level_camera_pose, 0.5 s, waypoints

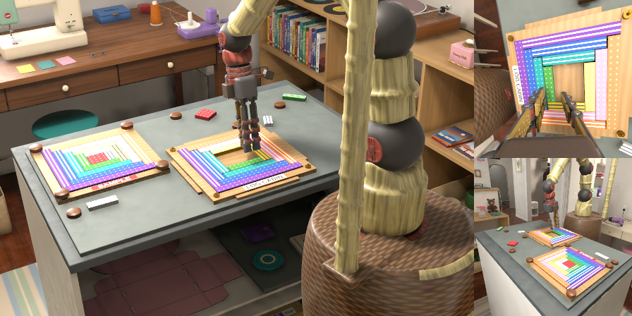R 2 840 1548, 9 98 -20, -42 22 88, 35. Base. Camera 920, -2 50 87, 100 3 0
R500710637509598480458522588035 B500500500

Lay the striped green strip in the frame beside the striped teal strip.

R519709684500599488492512599035
